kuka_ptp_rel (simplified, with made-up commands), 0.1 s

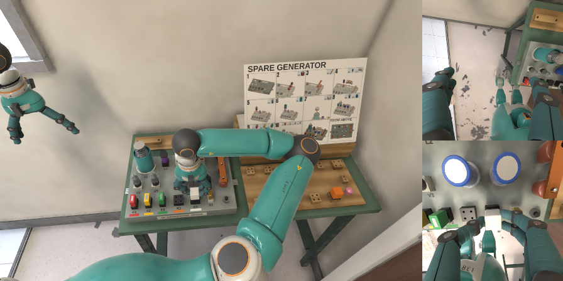R joints 108 73 -56 133 -74 99 1, 370 -169 915, 0 -3 -100, -8 -100 3, 21, tips 0 -19 144, 12 20 146, -12 20 146. L joints 147 71 -84 85 -62 109 -40, 507 216 1110, 0 0 -100, 0 -100 0, 126, tips 0 75 145, 12 -74 147, -12 -74 147. Torso joints 363. Base. Camera -43 -159 1621, 65 -10 -75, -17 -99 -1

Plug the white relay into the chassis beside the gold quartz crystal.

R: PTP_REL {A1 -0.33, A2 -0.07, A3 -0.16, A4 0.10, A5 -0.43, A6 -0.18, A7 0.01}
R: GRIP(6.6)
